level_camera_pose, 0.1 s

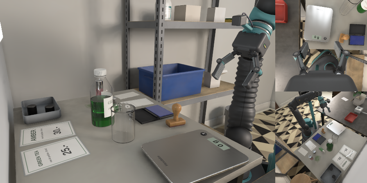R 246 134 525, -48 84 -26, -56 -6 82, 78. Camera 317, 0 30 95, 100 -1 0
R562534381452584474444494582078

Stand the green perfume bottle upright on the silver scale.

R558535384454585474464508593053
